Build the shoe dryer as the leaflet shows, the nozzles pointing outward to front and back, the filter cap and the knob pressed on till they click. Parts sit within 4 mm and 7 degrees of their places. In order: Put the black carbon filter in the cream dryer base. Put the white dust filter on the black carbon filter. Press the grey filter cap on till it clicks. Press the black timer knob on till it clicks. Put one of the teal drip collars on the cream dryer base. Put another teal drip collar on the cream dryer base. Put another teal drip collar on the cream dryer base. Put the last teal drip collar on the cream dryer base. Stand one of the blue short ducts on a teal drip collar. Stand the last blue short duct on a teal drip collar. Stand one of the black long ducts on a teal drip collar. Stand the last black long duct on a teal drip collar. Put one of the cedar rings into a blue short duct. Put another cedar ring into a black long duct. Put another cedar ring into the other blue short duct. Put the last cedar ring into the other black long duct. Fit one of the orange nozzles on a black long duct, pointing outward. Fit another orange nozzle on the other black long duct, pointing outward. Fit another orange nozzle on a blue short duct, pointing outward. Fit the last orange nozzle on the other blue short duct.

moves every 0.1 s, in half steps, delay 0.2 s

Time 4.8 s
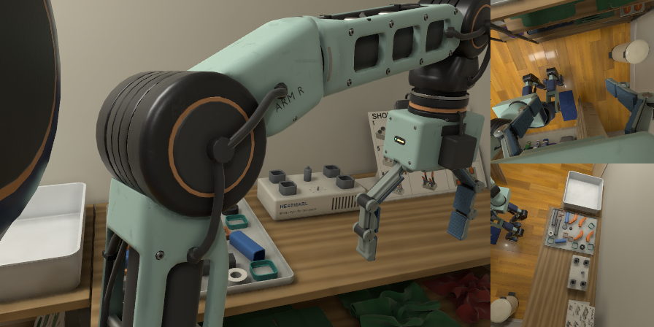C521 R559577374500600500594500535138e491523321

hold
R500496500
R500488500e500488500
R500478500e500474500
R500466500e500464500
R500456500e500460500
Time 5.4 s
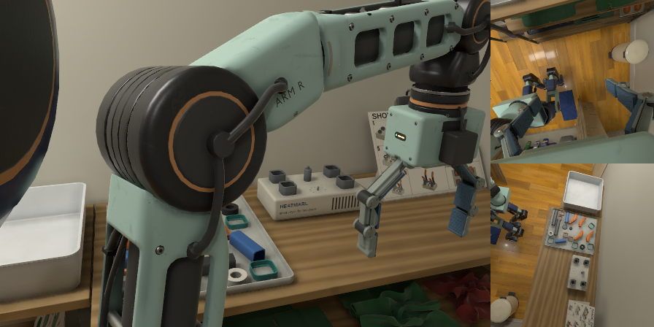C521 R559575374500600500594500535138e491522321

R500448500e502458502
R500450500e500458502
R500458500e500458502
R500460500e500458500
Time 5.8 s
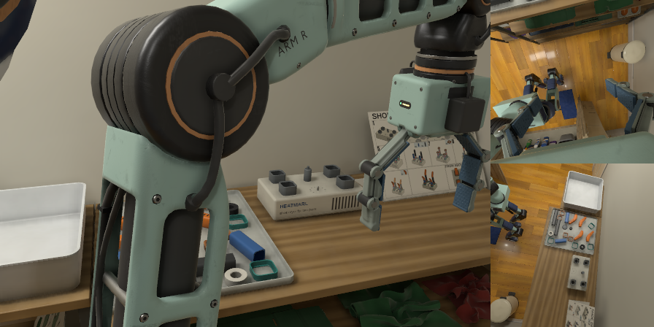C521 R559564374500600500594500535138e491514321

R500460500e500458500
R500458500e500458500
R500458500e500458500
R500458500e500458500
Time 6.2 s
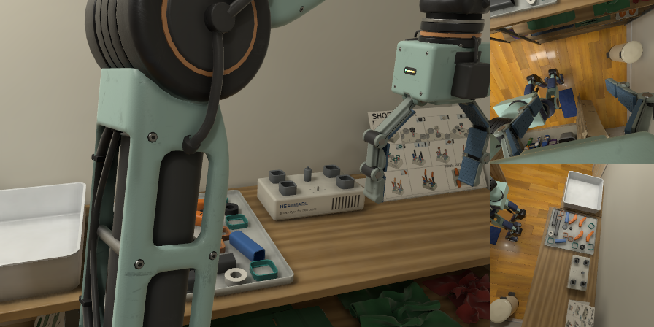C521 R559555374500600500594500535138e491505321

R500458500e500458500
R500458500e500458500
R500458500e500458500
R500458500e500458500
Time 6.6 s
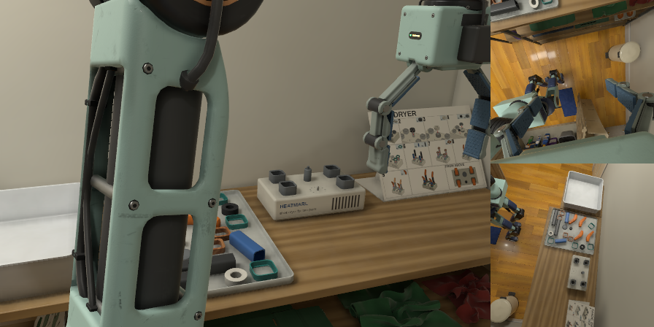C521 R559547374500600500594500535138e491495321

R500460500e500458500
R500460500e500458500
R500460500e500458500
R500466500e500458498
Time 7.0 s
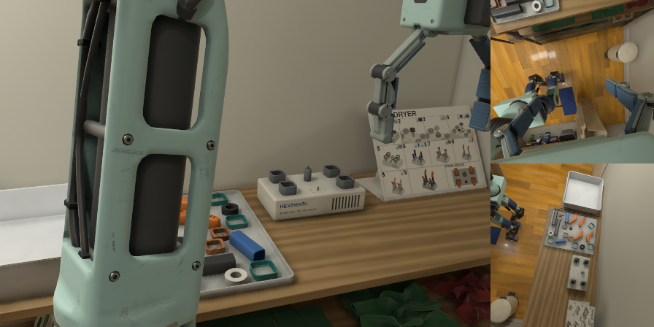C521 R559537374500600500594500535138e491486321

R500476500e500462496
R500488500e500478498
hold
hold
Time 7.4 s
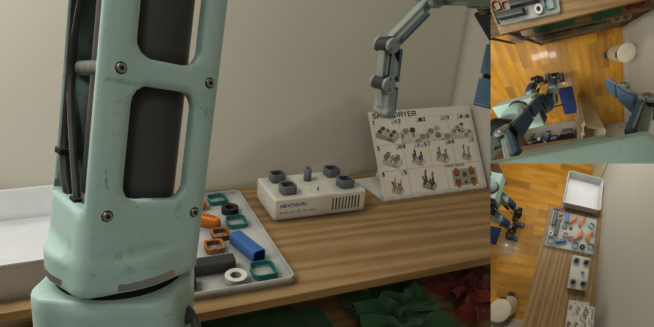C521 R559530374500600500594500535138e491477321

hold
R500498500 B501498501
B503495502
B505491503
B507487505
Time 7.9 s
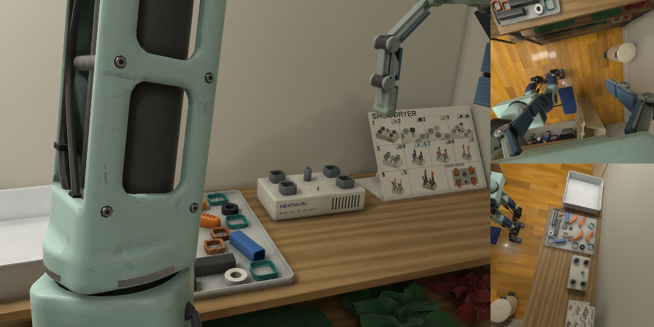C521 R559530374500600500594500535138e491477321

B508483506
B510480507
B512477509
B513475510
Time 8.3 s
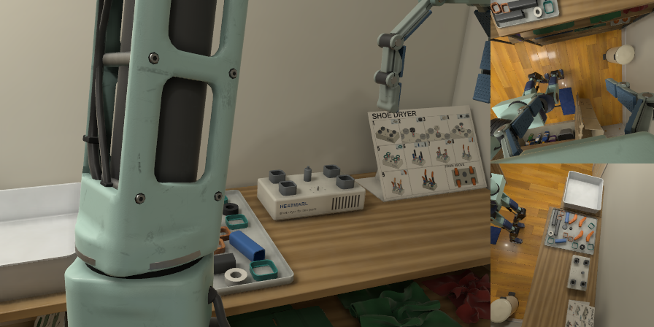C521 R562530380500600500593500536138e494477326

B514472510
B516469511
B517468512
B518466513
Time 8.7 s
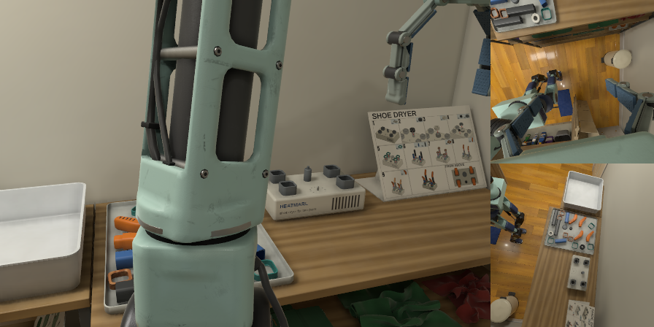C521 R567530389500600500592500538138e502477335

B519464514
B519463514
B519462514
B520463514
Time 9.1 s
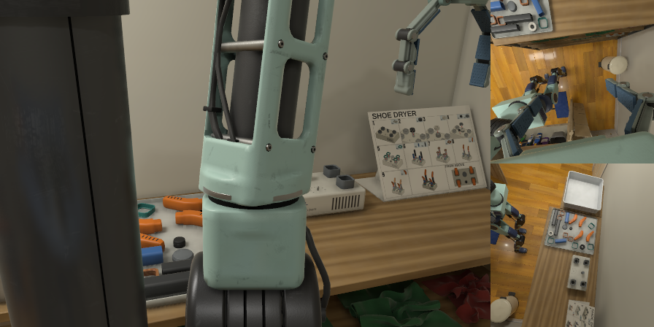C521 R575530407500600500591500542138e511477348

B520462515
B520462515
B520462514
B519463513
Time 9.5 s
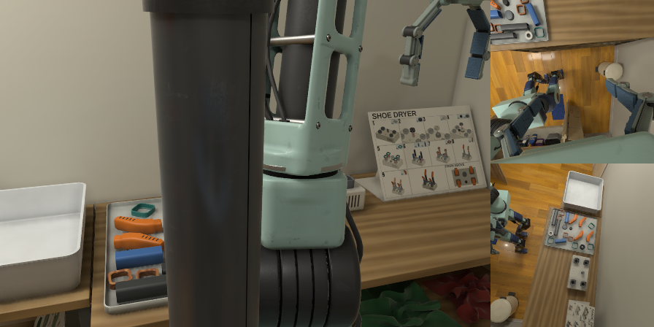C521 R582530425500600500589500546138e521477364

B518464513
B517467513
B517468513
B516471511
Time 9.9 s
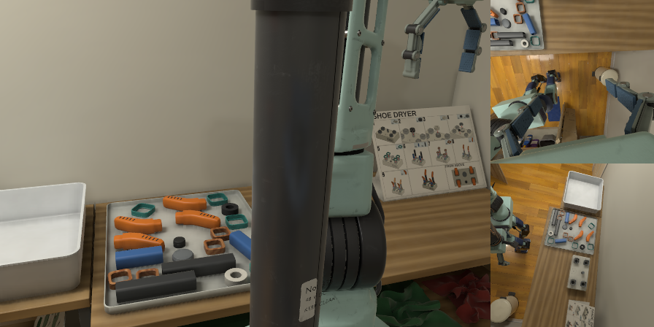C521 R589530443500600500587500550138e530477379

B514473510
B513475509
B511478508
B509482507
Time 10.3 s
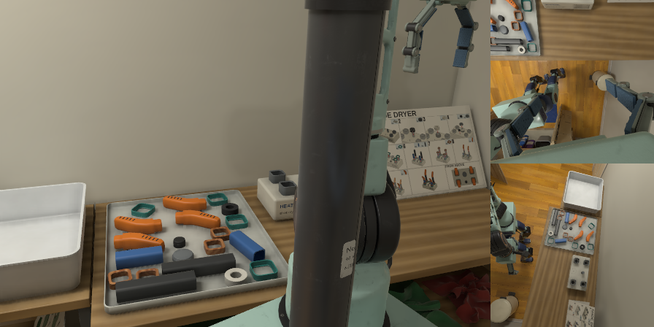C521 R593530457500600500585500553138e537477392

B508485506
B506488505
B504492503
B502496501
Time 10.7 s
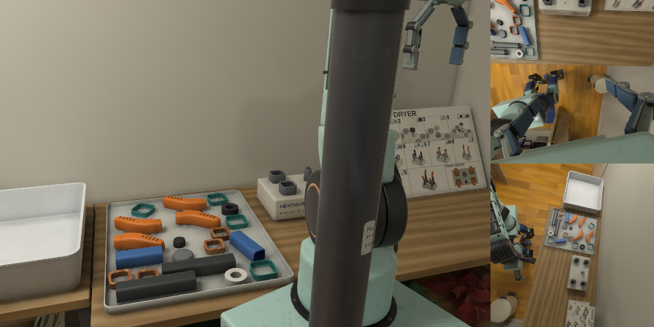C521 R596530467500600500584500555138e541477400

hold
hold
hold
hold
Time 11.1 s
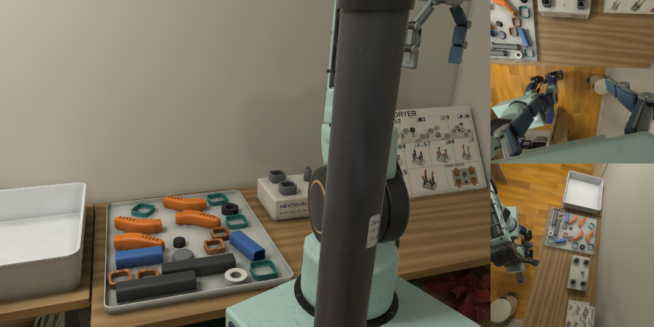C521 R597530469500600500583500555138e542477402

R486510509
R469524520502500500500
R453540533504500503500
R441552541504502503500
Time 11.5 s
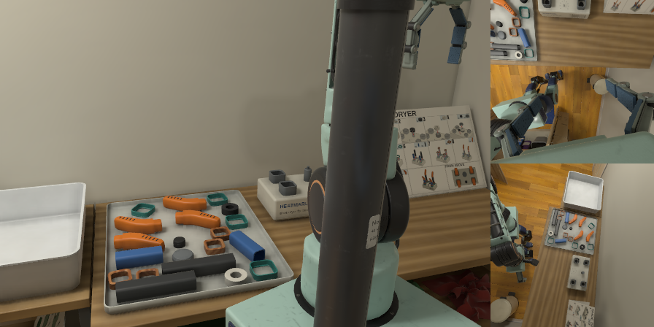C521 R596531470500600500583500555138e542477402

R433560548504502503500
R429562549505500503500
R429564551505500503500
R429564551505502503500
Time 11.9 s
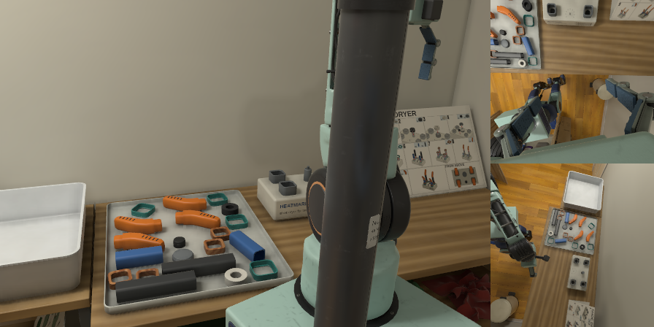C521 R584542478499600502584500554138e540476401

R429564551505500503500
R431564550505500503460
R431564548505502503460
R431564548505502503460
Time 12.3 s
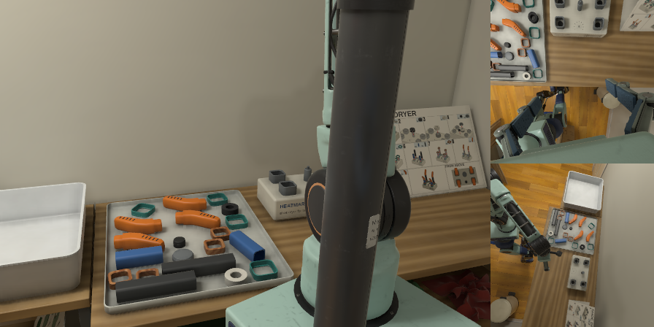C521 R568556490497600505584500554138e536477405

R429564549507500504460
R429564549505500503460
R429564549505500503466
R429564551505500503500
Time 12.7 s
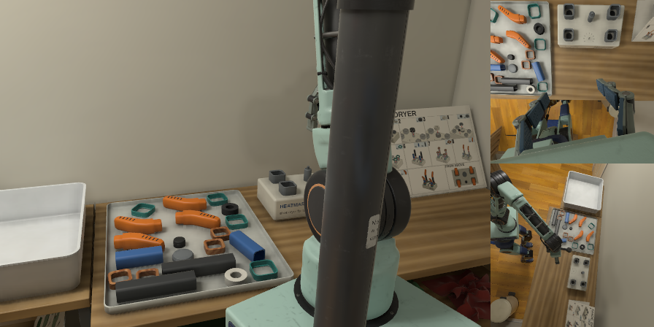C521 R553570501495599509585500553102e532480413

R431564550505502503500e465526542
R429564551507502504500e463530544
R429564551507500504500
R431564550505500505500
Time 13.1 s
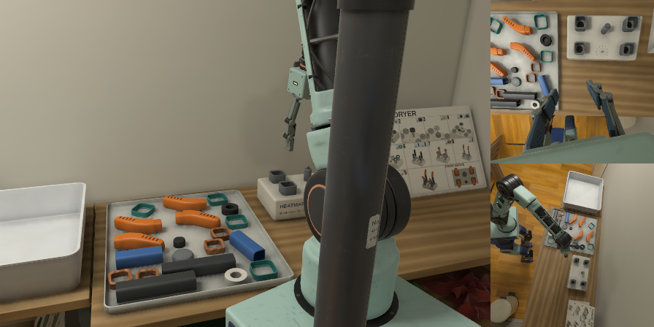C521 R537585512493599512585500553068e525485423

R431564550505502505500
R431564550505502503500
R429564549507500504500
R431564551507500504500
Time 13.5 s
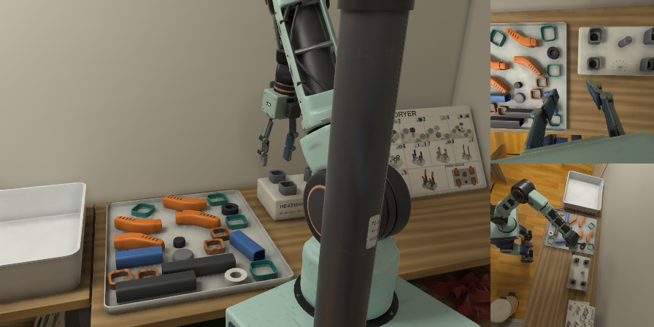C521 R522599523490598515585500552068e518494433

R433564550505500503500
R431568550505500503500
R436570546505502503500
R443570542505502503500e471560535
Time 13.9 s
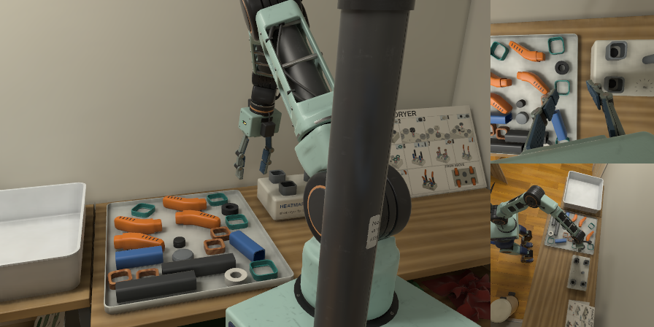C521 R507613534489598519586500552068e511505443

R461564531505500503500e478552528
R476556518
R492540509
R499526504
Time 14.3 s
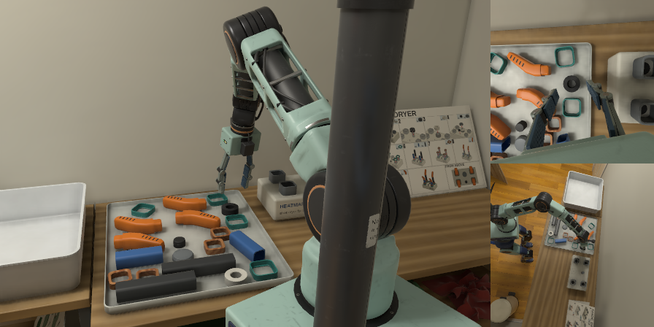C521 R495627542488597521586500551068e505518451

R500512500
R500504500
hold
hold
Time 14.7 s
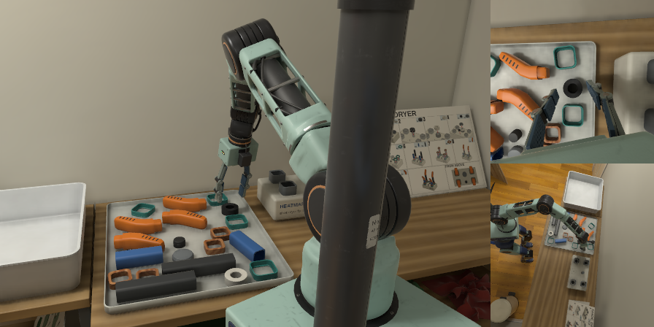C521 R493635543487597522586500551068e504522453

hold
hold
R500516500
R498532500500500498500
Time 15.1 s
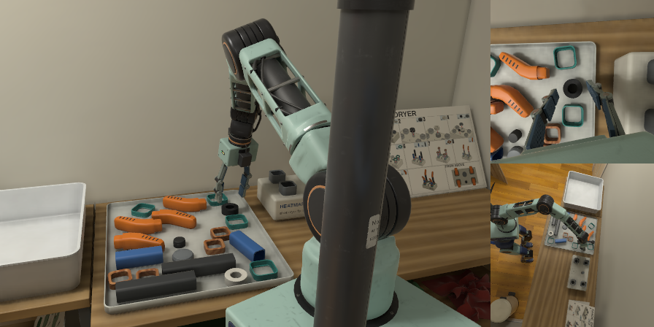C521 R493635544487597522586500551068e504522453

R498538500
R498534500
R502528500
R500520500
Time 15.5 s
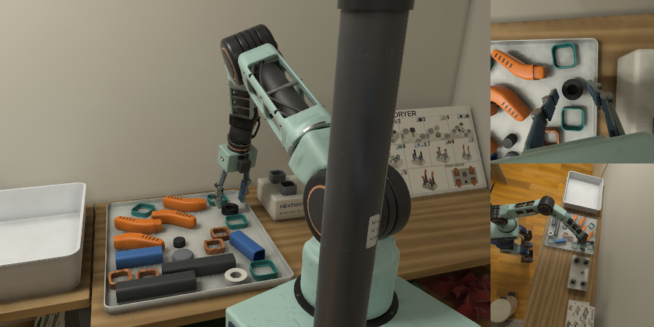C521 R493641544488597522586499551068e504525454

R500512500
hold
hold
R500498500500500500460
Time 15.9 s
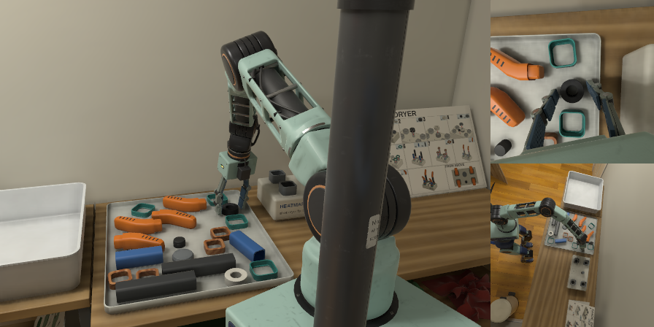C521 R493645543488597522586499551068e504527456

R500500500500500500460
R500500500500500500460
R500500500500500500460
R500500500500500500490
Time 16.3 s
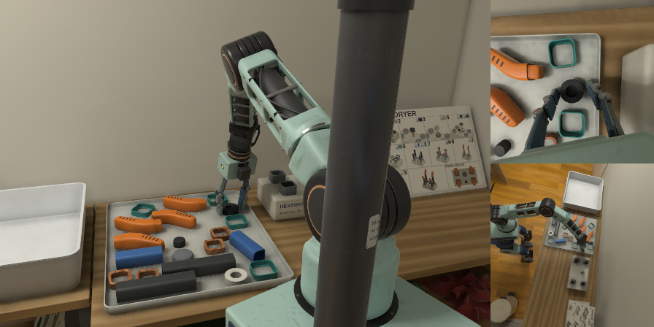C521 R493645544488597522586499551059e504527456

R500500500500500500490
R500500500500500500490
hold
hold
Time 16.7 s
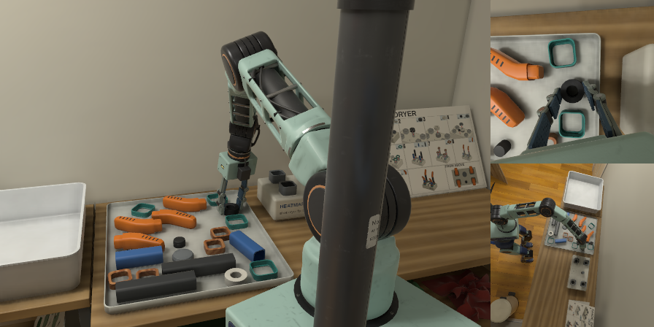C521 R493645544488597522586499551050e504527456

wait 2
R502480500
R506456501
R517436505
R530428512
R549428520
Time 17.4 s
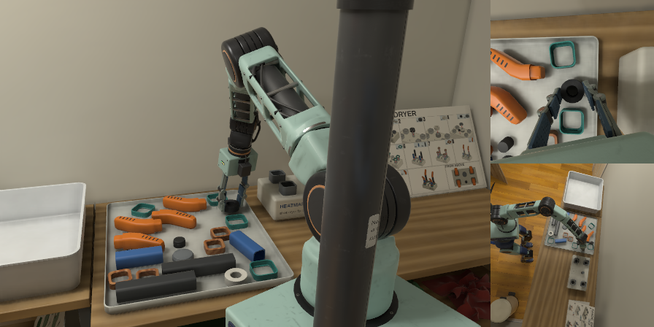C521 R494641544488597523586499551050e504525454

R564434525
R576440527
R582448530e541494510
R582456530e540502514
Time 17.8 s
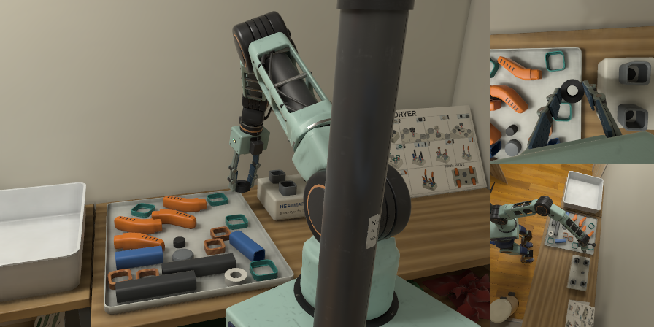C521 R504626547488597522586499551050e510518453

R583462533e546506517
R588464532e549510520
R586464531500502502500e551516520
R587464534
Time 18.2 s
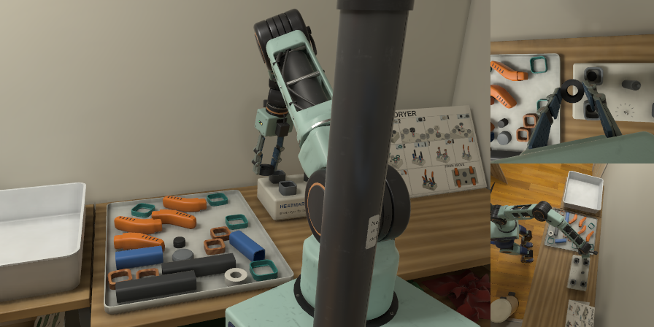C521 R522615554488597522586499551050e520518456

R587468534
R586476531
R580486530502500500500
R561504522
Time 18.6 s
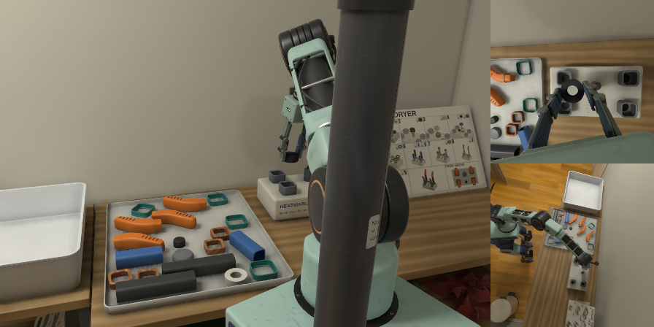C521 R541608561487597522586500551050e532523461

R536522513
R515526507
R504520503
R500512500
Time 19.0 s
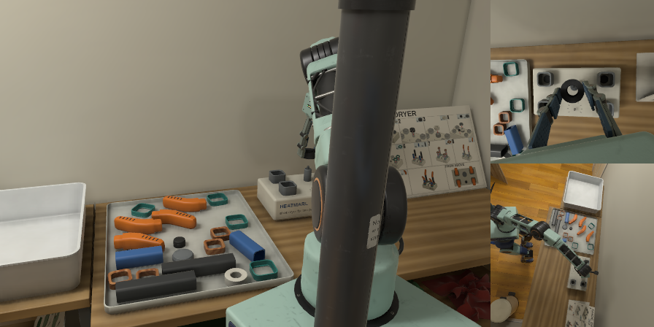C521 R554608565487597522586501551050e542531465

R498506500
hold
hold
hold
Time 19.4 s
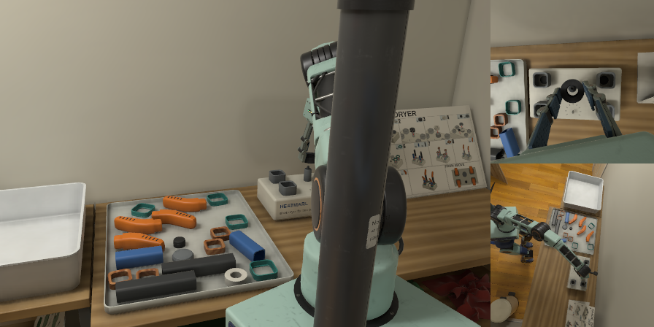C521 R555611566487597522586500551050e542532466

R498506500
R496510499498500498500
R496514499
R498514500
R498514500
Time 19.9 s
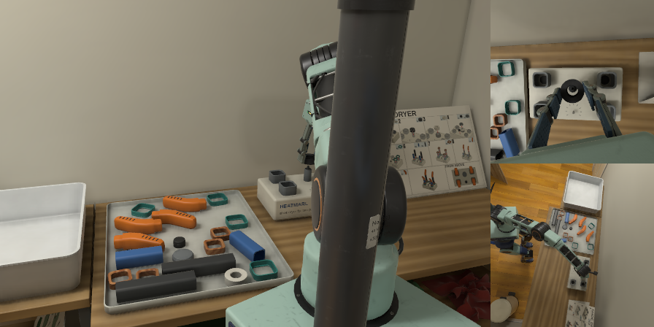C521 R554612565487597522586500551050e541533466

R498512500
R498512500
R500514500
R500522500
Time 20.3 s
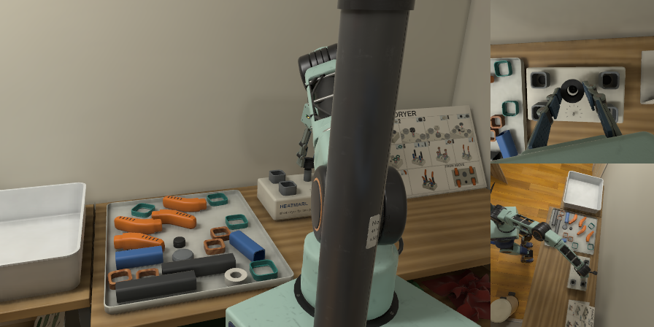C521 R554615565488597522586499551050e541533466

R500530500
R500540500
R500544500
R500536500
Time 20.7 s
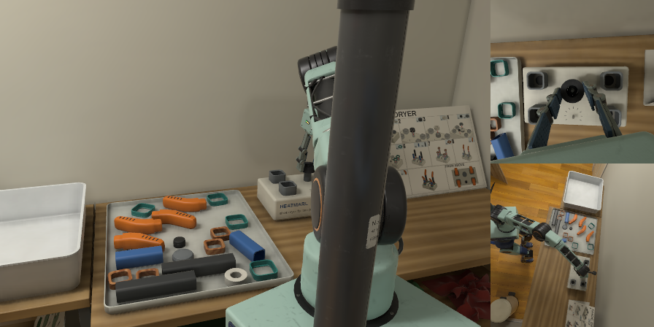C521 R554620565488597522586499551050e541535467

R502524500
R502512500
hold
R500506498
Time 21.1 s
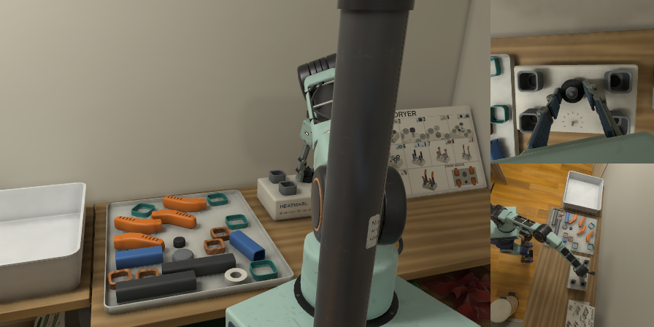C521 R554628566488597522586499551050e541538468

hold
hold
R500506498500500500519
hold
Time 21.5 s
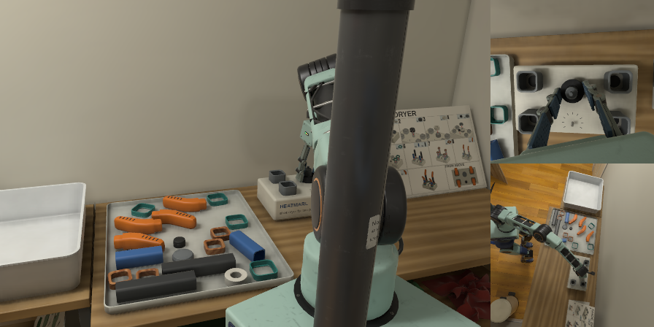C521 R554628566488597522586499551050e541538468

hold
hold
hold
hold
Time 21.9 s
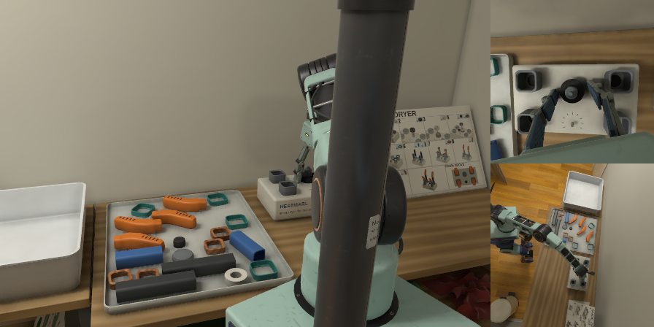C521 R554629565488597522586499551070e541538468

R504480489
R507460475498500500500
R500446449496502499500e475426471
R488450426492502498500e461414460
R473460411491504496500
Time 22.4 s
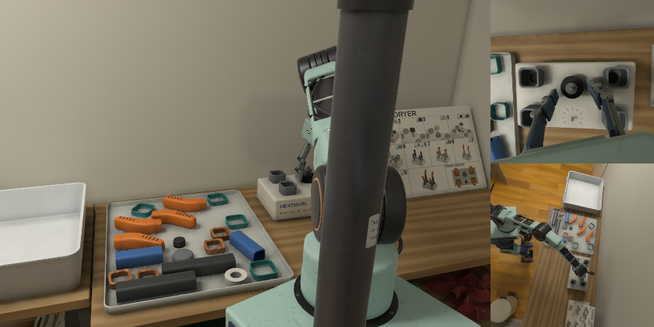C521 R555624563488597522586499551070e540533466

R462478405487506495500
R452492401485506495500
R448502402485506495500
R446506404485506495500
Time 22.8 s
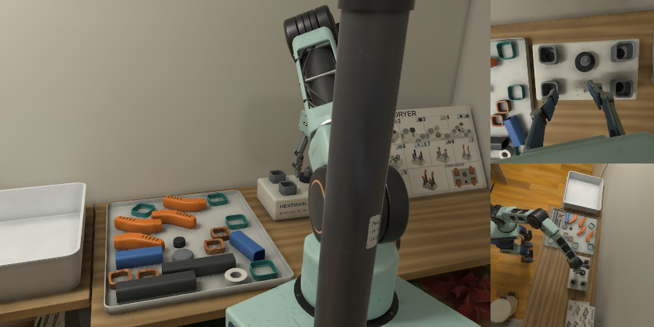C521 R550616545490598517588500548070e531514456

R444510403483508495488
R443510405483508495500
R443510405485506495500e451476458
R444510403485506495500
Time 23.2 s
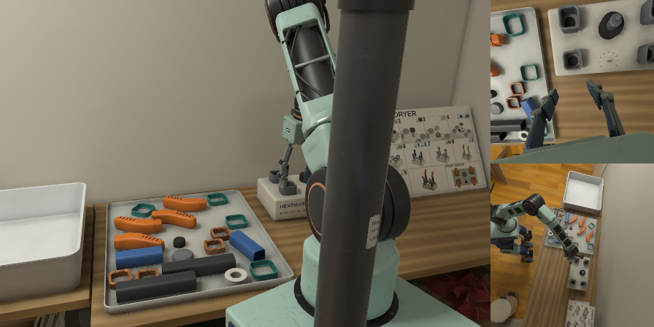C521 R538617524494600507590502543067e521503445

R443510405485506493500
R445510408485506493500
R443510405485508493500
R443510405485508493500
